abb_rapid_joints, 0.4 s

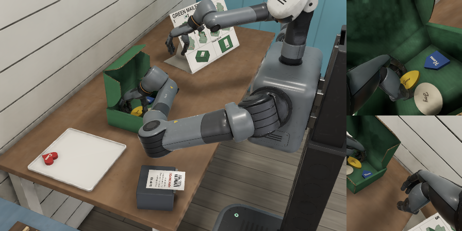R joints 19 98 -15 129 73 -54 41, 542 -301 956, 6 2 -100, 98 18 6, 31, tips 17 23 123, 26 70 124, 6 71 125, -15 71 121. L joints 63 35 -73 100 34 -77 81, 605 -21 801, -2 -1 -100, -100 1 2, 52, tips 17 -12 124, 27 -81 125, 6 -80 125, -15 -79 121. Torso joints 545. Base. Camera -11 1026 1682, 32 -74 -60, -92 -40 1
T_ROB_R: MoveAbsJ [18.7,98.1,-15.5,129.5,73.2,-53.5,41.3], vmax, fine, tool0;
T_ROB_R: g_MoveTo 31.0;
T_ROB_R: Set_thumb [16.5,22.9,123.3];
T_ROB_R: Set_index [25.6,70.2,124.1];
T_ROB_R: Set_middle [5.6,70.6,124.5];
T_ROB_R: Set_ring [-14.7,70.8,121.2];
T_ROB_L: MoveAbsJ [63.4,34.5,-73.2,99.5,34.3,-76.9,81.4], vmax, fine, tool0;
T_ROB_L: g_MoveTo 51.9;
T_ROB_L: Set_thumb [17.4,-11.9,123.7];
T_ROB_L: Set_index [26.6,-80.6,125.3];
T_ROB_L: Set_middle [5.6,-79.9,124.5];
T_ROB_L: Set_ring [-15.4,-78.7,120.6];
Set_torso [545.0];
Set_base [0.0,0.0,0.0];

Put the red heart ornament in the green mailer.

T_ROB_R: MoveAbsJ [18.6,98.2,-15.4,129.5,73.2,-53.4,41.4], vmax, fine, tool0;
T_ROB_R: g_MoveTo 31.8;
T_ROB_R: Set_thumb [16.0,23.4,123.2];
T_ROB_R: Set_index [25.7,70.2,124.1];
T_ROB_R: Set_middle [5.6,70.7,124.6];
T_ROB_R: Set_ring [-14.9,70.7,121.2];
T_ROB_L: MoveAbsJ [64.3,35.0,-72.0,100.6,35.6,-78.3,80.8], vmax, fine, tool0;
T_ROB_L: g_MoveTo 50.4;
T_ROB_L: Set_thumb [16.3,-12.7,123.8];
T_ROB_L: Set_index [26.4,-80.1,124.8];
T_ROB_L: Set_middle [5.6,-80.1,124.5];
T_ROB_L: Set_ring [-15.5,-79.9,120.6];
